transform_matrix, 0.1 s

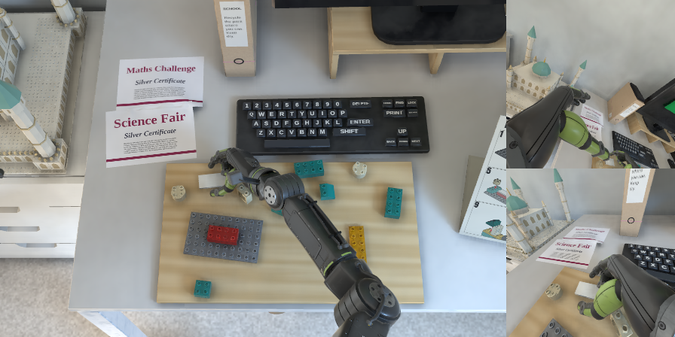R 588 -20 42, -8 68 -73, 99 12 -1, 33, tips 15 13 124, 15 80 126, 6 43 74, -10 40 66, -21 39 60. L 498 328 391, 40 -83 -38, -89 -45 6, 96, tips 15 12 123, 21 -106 124, 4 -106 125, -13 -107 122, -28 -104 102. Base. Camera 5 -183 1395, 41 5 -91, 2 -100 -5
right matrix: -0.080 0.993 -0.085 0.588 0.725 0.116 0.679 -0.020 0.684 -0.007 -0.730 0.042; gripper: 0.033; thumb: 0.015 0.013 0.124; index: 0.015 0.080 0.126; middle: 0.006 0.043 0.074; ring: -0.010 0.040 0.066; little: -0.021 0.039 0.060
left matrix: 0.222 -0.890 0.398 0.498 -0.320 -0.452 -0.833 0.328 0.921 0.057 -0.385 0.391; gripper: 0.096; thumb: 0.015 0.012 0.123; index: 0.021 -0.106 0.124; middle: 0.004 -0.106 0.125; ring: -0.013 -0.107 0.122; little: -0.028 -0.104 0.102
base: 0.000 0.000 0.000

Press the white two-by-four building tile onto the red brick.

right matrix: -0.079 0.993 -0.084 0.591 0.725 0.116 0.678 -0.019 0.684 -0.007 -0.730 0.038; gripper: 0.026; thumb: 0.015 0.018 0.124; index: 0.015 0.075 0.125; little: -0.021 0.039 0.059
left matrix: 0.220 -0.890 0.399 0.498 -0.320 -0.452 -0.833 0.328 0.922 0.056 -0.384 0.391
